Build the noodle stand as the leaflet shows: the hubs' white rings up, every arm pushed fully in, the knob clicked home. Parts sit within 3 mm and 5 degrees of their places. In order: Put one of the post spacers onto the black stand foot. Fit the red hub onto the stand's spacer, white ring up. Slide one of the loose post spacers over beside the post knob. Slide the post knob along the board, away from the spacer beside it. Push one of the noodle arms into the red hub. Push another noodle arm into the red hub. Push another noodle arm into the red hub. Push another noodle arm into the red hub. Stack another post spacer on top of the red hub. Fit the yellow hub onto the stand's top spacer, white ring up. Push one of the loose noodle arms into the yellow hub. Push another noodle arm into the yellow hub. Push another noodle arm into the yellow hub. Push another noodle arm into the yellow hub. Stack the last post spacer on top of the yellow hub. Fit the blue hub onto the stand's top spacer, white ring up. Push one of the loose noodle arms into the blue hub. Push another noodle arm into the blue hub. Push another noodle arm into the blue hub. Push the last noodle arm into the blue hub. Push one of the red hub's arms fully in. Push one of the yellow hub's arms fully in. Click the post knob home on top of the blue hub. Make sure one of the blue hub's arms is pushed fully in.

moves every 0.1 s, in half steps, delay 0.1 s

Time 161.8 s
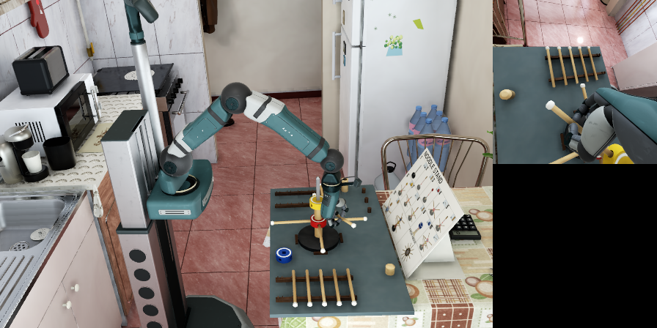C529 R561754596551580532432560458000t518537606i519554608m507545563e481645615

R466500496500542500500
R488500505500510500500
R513500514500476500500
R526500520499456502500
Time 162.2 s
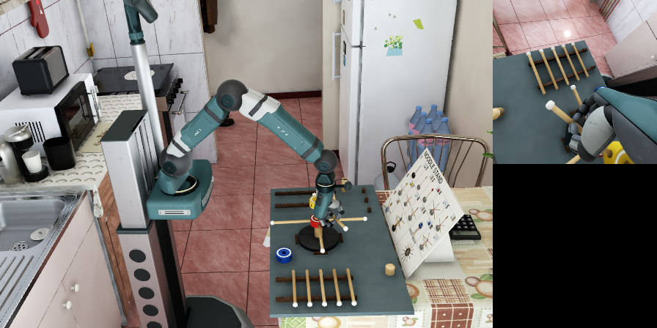C529 R558754594556580523427561469000t518537606i519554608m507545563e479643615

R522500523499458502500t502519490i506479480
R501500512500490500500
R478500500500526500500
R464500495500544500500
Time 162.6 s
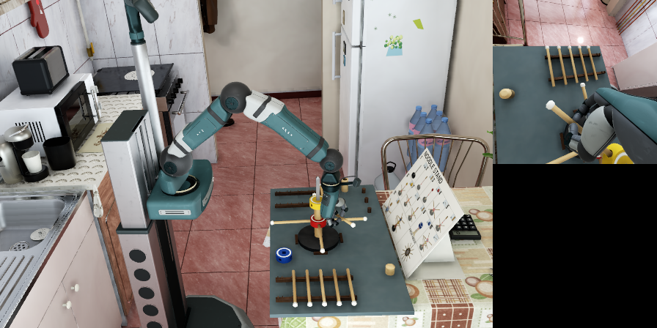C529 R561754596551580532432560458000t518537606i519554608m507545563e481645616

R468498497500542500500
R488500505499510502500
R511500514499476502500
R520500517499464502500
